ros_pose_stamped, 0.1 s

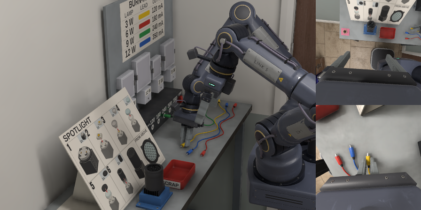R 447 -45 18, 7 24 -97, 96 -29 -1, 12. L 236 344 341, 30 -1 -96, 0 -100 0, 110. Base. Camera -178 1613 926, 37 -84 -39, -92 -40 -2
right_pose: {position: {x: 0.4474, y: -0.0452, z: 0.0178}, orientation: {x: -0.798, y: -0.590, z: -0.100, w: 0.078}}
right_gripper: {position: 0.0117}
left_pose: {position: {x: 0.2364, y: 0.3436, z: 0.3406}, orientation: {x: 0.989, y: -0.001, z: 0.149, w: 0.003}}
left_gripper: {position: 0.1100}
base: {forward: 0.0000, left: 0.0000, turn_left: 0.000}

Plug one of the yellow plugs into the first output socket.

right_pose: {position: {x: 0.4498, y: -0.0464, z: 0.0338}, orientation: {x: -0.824, y: -0.553, z: -0.103, w: 0.073}}
right_gripper: {position: 0.0000}
left_pose: {position: {x: 0.2361, y: 0.3434, z: 0.3408}, orientation: {x: 0.989, y: -0.001, z: 0.150, w: 0.003}}
base: {forward: 0.0001, left: 0.0000, turn_left: 0.000}
